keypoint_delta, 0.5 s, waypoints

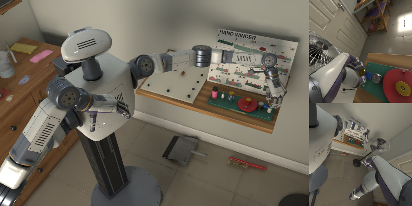R -219 728 678, -1 100 0, 83 0 56, 96, tips 15 -12 123, 21 106 124, 4 106 125, -13 107 122, -28 104 102. L 484 1120 1084, 0 100 0, -30 0 96, 18, tips 16 -30 124, 24 -63 126, 6 -63 125, -10 -43 56, -22 -42 51. Base. Camera 1186, -6 70 71, 100 9 0

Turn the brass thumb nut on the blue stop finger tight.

R500500500 L499499500506500514493500485t499507500i500492500m500491500r500503503l500501502 B500500500
